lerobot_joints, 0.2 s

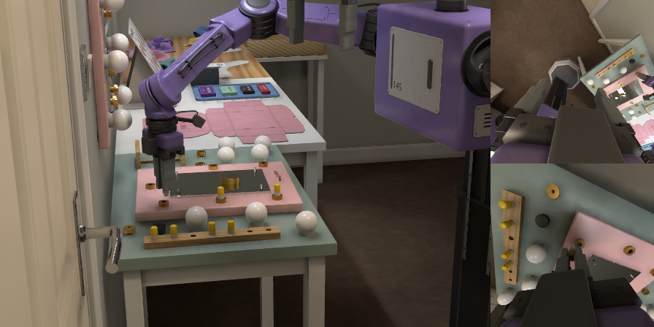R joints 103 34 53 74 -48 -77 33, 597 -250 83, 0 1 -100, 34 -94 -1, 13. L joints 154 40 59 99 94 123 -146, 420 180 453, 0 0 -100, 46 -89 0, 94. Torso joints 766. Base. Camera 967 1364 662, -31 -90 -31, -94 33 -2
{"right_j1.pos": 103.0, "right_j2.pos": 34.2, "right_j3.pos": 53.0, "right_j4.pos": 73.9, "right_j5.pos": -47.8, "right_j6.pos": -77.2, "right_j7.pos": 33.2, "right_grip.pos": 14, "left_j1.pos": 153.8, "left_j2.pos": 40.1, "left_j3.pos": 58.6, "left_j4.pos": 98.7, "left_j5.pos": 94.3, "left_j6.pos": 122.5, "left_j7.pos": -145.9, "left_grip.pos": 100, "t1.pos": 766.3, "forward.pos": 0.0, "left.pos": 0.0, "turn_left.pos": 0.0}

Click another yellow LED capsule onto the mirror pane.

{"right_j1.pos": 101.9, "right_j2.pos": 35.0, "right_j3.pos": 52.2, "right_j4.pos": 72.3, "right_j5.pos": -48.3, "right_j6.pos": -76.3, "right_j7.pos": 31.3, "right_grip.pos": 0, "left_j1.pos": 153.8, "left_j2.pos": 40.2, "left_j3.pos": 58.6, "left_j4.pos": 98.7, "left_j5.pos": 94.3, "left_j6.pos": 122.5, "left_j7.pos": -146.0, "left_grip.pos": 100, "t1.pos": 766.3, "forward.pos": 0.2, "left.pos": 0.0, "turn_left.pos": 0.0}
